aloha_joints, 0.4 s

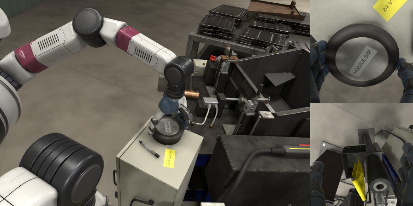R joints 170 48 67 115 119 88 151, 575 -214 99, 0 0 -100, 0 100 0, 126, tips 0 -75 145, 23 74 147, 0 74 147, -23 74 147. L joints 160 17 46 67 -48 -78 58, 771 178 39, -1 2 -100, -91 -43 0, 115, tips 0 68 145, 23 -61 147, 0 -65 146, -23 -61 147. Torso joints 14. Camera 663 -368 555, 7 80 -60, 100 -3 8
[2.790, 0.296, 0.803, 1.169, -0.842, -1.357, 1.006, 0.92, 0.000, 0.068, 0.145, 0.023, -0.061, 0.147, 0.000, -0.065, 0.146, -0.023, -0.061, 0.147, 2.967, 0.839, 1.172, 2.000, 2.081, 1.542, 2.627, 1.00, 0.000, -0.075, 0.145, 0.023, 0.074, 0.147, 0.000, 0.074, 0.147, -0.023, 0.074, 0.147, 0.014]

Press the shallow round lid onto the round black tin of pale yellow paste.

[2.786, 0.297, 0.799, 1.175, -0.843, -1.349, 1.009, 0.80, 0.000, 0.036, 0.148, 0.023, -0.045, 0.148, 0.000, -0.043, 0.149, -0.023, -0.047, 0.148, 2.967, 0.838, 1.172, 2.000, 2.081, 1.542, 2.627, 1.00, 0.000, -0.075, 0.145, 0.023, 0.074, 0.147, 0.000, 0.074, 0.147, -0.023, 0.074, 0.147, 0.014]
